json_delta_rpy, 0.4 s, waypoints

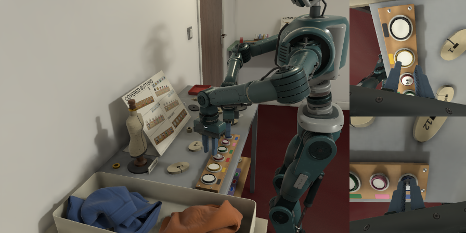R 336 155 42, 0 0 -100, 25 -97 0, 10. L 341 418 101, -1 0 -100, 95 -31 -1, 26. Base. Camera 66 1317 661, 38 -83 -40, -92 -38 -8

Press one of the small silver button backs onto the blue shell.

{"right": {"position": {"x": 0.0, "y": -0.1, "z": 6.0}, "rotation": {"roll": 0.1, "pitch": 0.1, "yaw": 0.0}, "grip": 0.00}, "left": {"position": {"x": 0.2, "y": 0.4, "z": 0.8}}}
